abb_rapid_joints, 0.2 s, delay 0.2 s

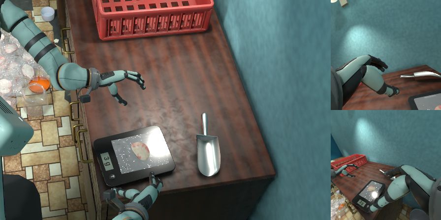R joints 59 56 -31 133 -131 69 -112, 424 -22 271, -19 76 -61, 97 24 -1, 81, tips 13 -10 103, 18 89 104, 3 90 105. L joints 19 98 -33 136 0 -54 153, 491 315 169, 62 -34 -70, -78 -36 -51, 58, tips 13 -4 104, 18 -74 106, 3 -74 105. Torso joints 200. Camera 235 -596 1452, 21 54 -82, 97 -22 11
T_ROB_R: MoveAbsJ [59.3,56.0,-30.6,132.9,-131.2,69.1,-111.9], vmax, fine, tool0;
T_ROB_R: g_MoveTo 80.6;
T_ROB_R: Set_thumb [12.6,-10.3,103.3];
T_ROB_R: Set_index [17.8,89.0,104.3];
T_ROB_R: Set_middle [3.4,89.6,105.3];
T_ROB_L: MoveAbsJ [18.6,97.8,-32.8,136.3,-0.2,-54.3,152.6], vmax, fine, tool0;
T_ROB_L: g_MoveTo 57.8;
T_ROB_L: Set_thumb [12.7,-3.8,104.4];
T_ROB_L: Set_index [17.8,-74.2,105.5];
T_ROB_L: Set_middle [3.0,-74.3,105.2];
Set_torso [199.8];

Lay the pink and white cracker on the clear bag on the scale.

Stop;
